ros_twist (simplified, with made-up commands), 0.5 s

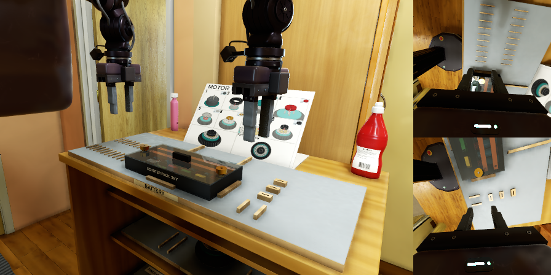R 417 -208 163, 0 0 -100, 99 -13 0, 40. L 413 202 161, 0 0 -100, 100 4 0, 40. Base. Camera -25 -410 280, 78 57 -26, 59 -80 3

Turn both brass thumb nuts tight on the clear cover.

right_twist: {linear: {x: -0.002, y: -0.026, z: 0.008}, angular: {x: 0.00, y: 0.00, z: 0.00}}
right_gripper: {position: 0.040}
left_twist: {linear: {x: -0.001, y: 0.025, z: 0.007}, angular: {x: 0.00, y: 0.00, z: 0.00}}
left_gripper: {position: 0.040}
cmd_vel: {linear: {x: 0.000, y: 0.000}, angular: {z: 0.000}}
